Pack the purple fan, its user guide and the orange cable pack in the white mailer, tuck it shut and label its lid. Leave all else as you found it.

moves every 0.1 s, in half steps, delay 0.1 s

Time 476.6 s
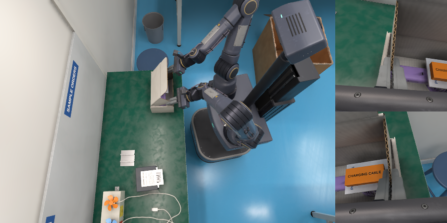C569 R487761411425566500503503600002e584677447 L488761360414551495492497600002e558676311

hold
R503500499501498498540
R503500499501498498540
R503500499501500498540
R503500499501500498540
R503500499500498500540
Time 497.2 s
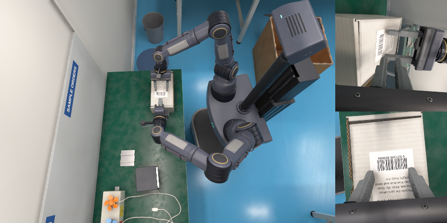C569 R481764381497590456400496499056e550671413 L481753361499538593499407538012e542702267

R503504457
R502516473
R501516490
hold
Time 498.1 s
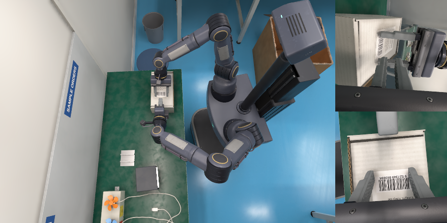C569 R481765373496590456400496499056e549671409 L481753361499538593499407538012e542702267

R503454516500500500500 L509456478499500502540
R506440529e526492523 L515452465500500500540
R506434548e530494532 L516460463500500500537
R508442561e530496539 L511476472
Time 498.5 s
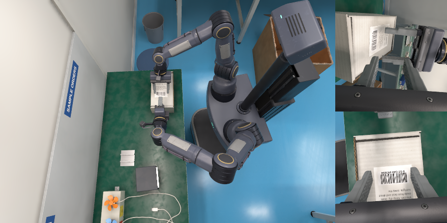C569 R481757376497590456400496499070e553670413 L482744356499538593499407538048e548697266

R508452568 L505488485
R509464564
R507476550
R506486533
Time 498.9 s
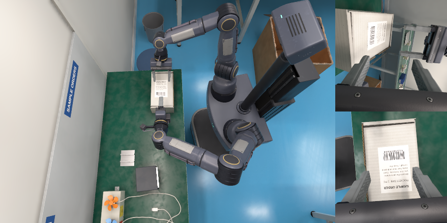C569 R483746390497590456400496499070e559670422 L483741352499538592499407538070e551695265

R503494516
R503498505
R502498501
hold
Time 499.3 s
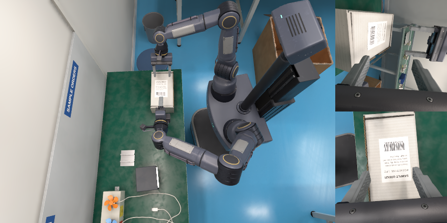C569 R483745394497590456400496499070e560670424 L483741352499538593499407538070e551695265

hold
hold
hold
hold
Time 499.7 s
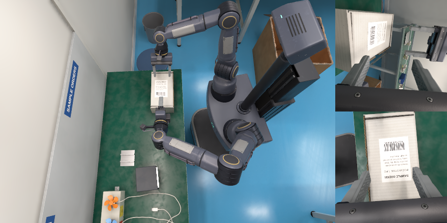C569 R483744394497590456400496499070e560670424 L483741352499538593499407538070e551695265

hold
hold
hold
hold
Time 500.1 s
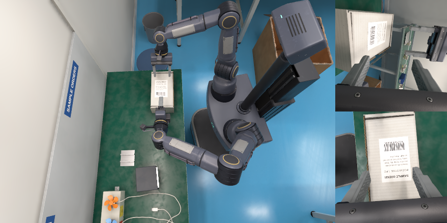C569 R483744394497590456400496499070e560670424 L483741352499538593499407538070e551695265

done
